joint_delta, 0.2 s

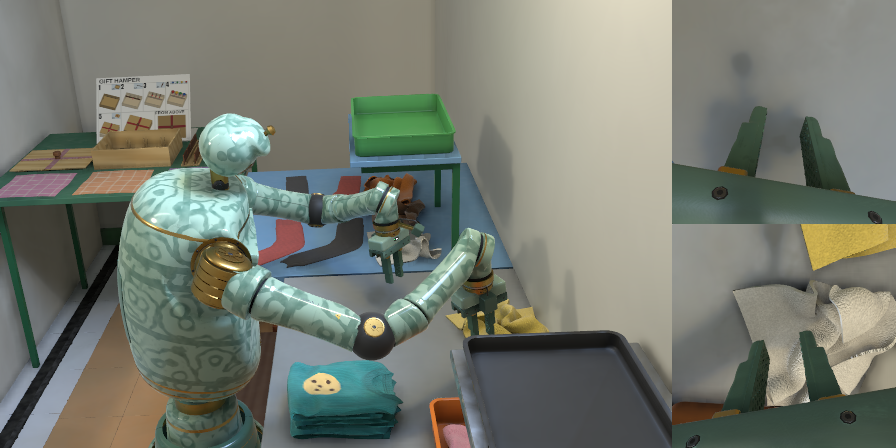R joints 78 27 -47 75 106 -132 -25, 634 -225 114, 13 5 -99, 95 28 14, 28. L joints 72 27 -56 104 117 -140 66, 515 125 93, 10 -4 -99, -77 -64 -5, 30. Torso joints 246. Base. Camera 141 -1646 1027, 12 91 -40, 99 -15 -5

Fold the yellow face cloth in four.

R498473502468468519470500 L507434502417462490401497 B500500500
